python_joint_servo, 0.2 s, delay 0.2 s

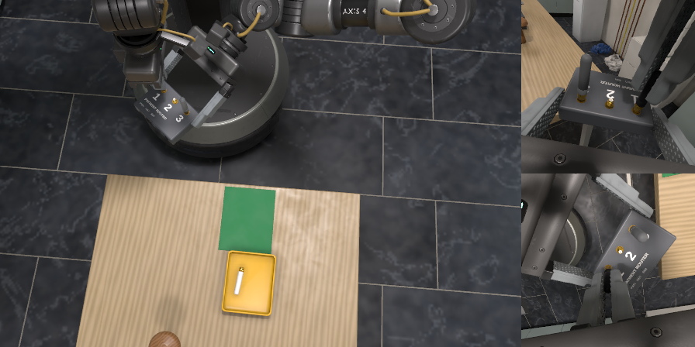R joints 112 -7 -106 94 -69 20 98, 459 43 182, 0 0 -100, 100 5 0, 8. L joints 71 39 -122 136 42 -53 -130, 475 68 136, 71 -60 -38, -65 -76 0, 100. Torso joints 715. Camera 838 244 910, -30 -2 -95, -8 100 0
right.servo_j([1.946, -0.114, -1.858, 1.644, -1.210, 0.350, 1.718])
right.gripper.move(0.008)
left.servo_j([1.242, 0.682, -2.136, 2.366, 0.737, -0.920, -2.265])
left.gripper.move(0.100)
torso.move(0.715)

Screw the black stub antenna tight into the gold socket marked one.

right.servo_j([1.945, -0.112, -1.853, 1.646, -1.217, 0.346, 2.257])
right.gripper.move(0.023)
left.servo_j([1.237, 0.684, -2.133, 2.367, 0.743, -0.919, -2.277])
left.gripper.move(0.090)
